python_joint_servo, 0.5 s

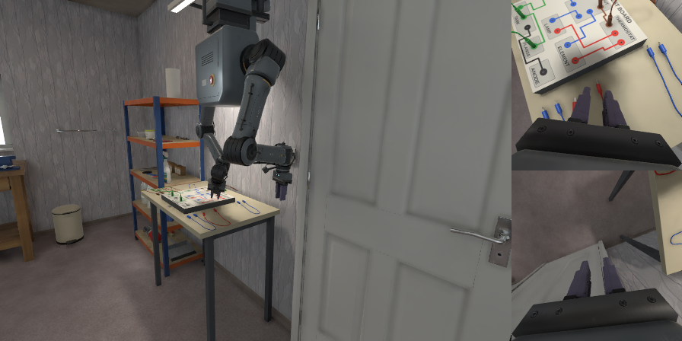R joints -27 9 -20 115 -25 -88 49, 218 -119 989, -4 3 -100, 4 100 3, 25. L joints 3 39 -88 99 -43 -98 13, 49 278 910, 14 59 -80, 89 -43 -16, 25. Torso joints 716. Base. Camera -493 -1053 1355, 51 84 -20, 85 -52 2
right.servo_j([-0.472, 0.156, -0.356, 2.014, -0.433, -1.543, 0.857])
right.gripper.move(0.025)
left.servo_j([0.048, 0.683, -1.543, 1.729, -0.752, -1.717, 0.228])
left.gripper.move(0.025)
torso.move(0.716)
base.move(0.000, 0.000, 0.000)

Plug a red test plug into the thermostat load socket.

right.servo_j([-0.473, 0.155, -0.355, 2.014, -0.433, -1.542, 0.856])
left.servo_j([0.078, 0.549, -1.631, 1.572, -0.626, -1.732, 0.413])
